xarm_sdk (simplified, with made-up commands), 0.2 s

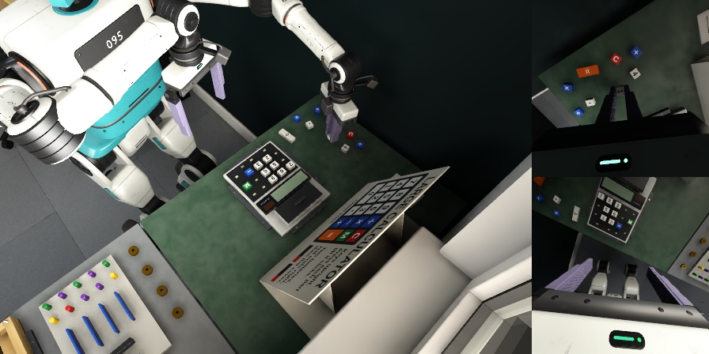R 373 8 254, 0 0 -100, 0 -100 0, 128. L 623 263 43, 0 0 -100, 80 -60 0, 18. Base. Camera 830 -403 905, -30 43 -85, 85 52 -3
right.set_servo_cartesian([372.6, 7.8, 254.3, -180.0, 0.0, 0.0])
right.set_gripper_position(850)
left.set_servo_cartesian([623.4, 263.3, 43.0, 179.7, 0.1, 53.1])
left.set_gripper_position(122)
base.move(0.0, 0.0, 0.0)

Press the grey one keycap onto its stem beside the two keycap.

right.set_servo_cartesian([372.4, 8.1, 254.2, -180.0, 0.0, 0.0])
left.set_servo_cartesian([602.0, 238.3, 64.0, 179.7, 0.1, 57.1])
left.set_gripper_position(2)
base.move(-0.1, 0.0, 0.0)
